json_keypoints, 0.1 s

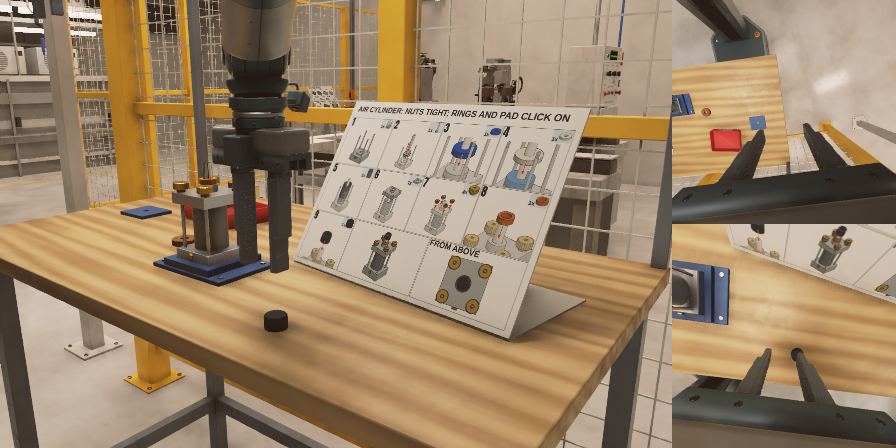R 390 -447 921, -1 0 -100, -3 -100 0, 46. L 560 382 1296, 0 -1 -100, -1 100 -1, 70. Base. Camera -100 -953 1140, 76 60 -24, 62 -79 -1
{"right": {"points": [390.5, -446.8, 1041.2, 390.7, -413.5, 921.2, 388.8, -479.9, 921.2]}, "left": {"points": [560.5, 382.2, 1416.4, 559.6, 426.7, 1296.2, 560.3, 336.5, 1296.6]}, "base": [0.0, 0.0, 0.000]}

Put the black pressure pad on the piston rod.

{"right": {"points": [374.7, -481.0, 1005.2, 375.4, -448.3, 885.1, 373.4, -514.7, 885.4]}, "left": {"points": [560.7, 382.2, 1416.3, 559.7, 426.7, 1296.1, 560.4, 336.5, 1296.5]}, "base": [0.1, 0.1, 0.000]}
